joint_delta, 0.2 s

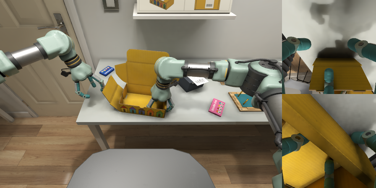R joints 86 25 -97 97 113 -94 -85, 499 -82 14, 2 5 -100, -99 -10 -3, 66, tips 0 -42 145, 39 25 144, -30 18 144. L joints 88 44 -89 85 133 -97 -90, 541 225 87, -5 -28 -96, 93 33 -14, 66, tips 0 42 143, 36 -20 143, -35 -20 144. Torso joints 278. Base. Head 0 47. Camera 101 1 533, 68 0 -73, 0 -100 0

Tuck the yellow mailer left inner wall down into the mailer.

R479498499488494510486502t500500501i496495501m493504503 L526450492540499513586501t500500500i500500500m499500500 E500500
